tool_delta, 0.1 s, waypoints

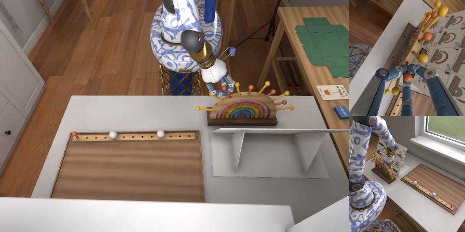R 164 640 583, 51 86 -4, -2 -3 -100, 3, tips 0 -8 147, 8 5 147, -10 6 146. Base. Camera 836, -4 81 59, 100 4 0

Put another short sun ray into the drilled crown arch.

R500500508502499500497t500505498i493495496m506497497 B500500500
